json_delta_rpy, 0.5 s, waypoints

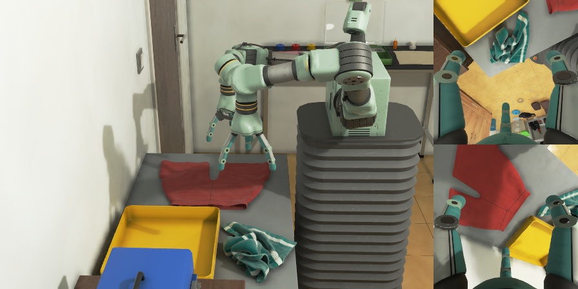R 456 74 1051, -1 0 -100, 0 100 0, 142, tips 0 -82 147, 71 41 147, -71 41 147. L 387 425 1137, -1 0 -100, 0 -100 0, 142, tips 0 82 147, 71 -41 147, -71 -41 147. Base. Camera 340 1838 1891, 8 -89 -45, -100 -8 -2

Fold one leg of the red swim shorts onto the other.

{"right": {"position": {"x": -9.8, "y": 0.5, "z": 4.9}, "rotation": {"roll": 0.0, "pitch": -0.6, "yaw": 0.1}}, "left": {"position": {"x": -10.6, "y": 0.1, "z": 4.0}, "rotation": {"roll": -0.1, "pitch": -0.7, "yaw": 0.0}}, "base": {"forward": -2.1, "left": 0.0, "turn_left": 0.0}}
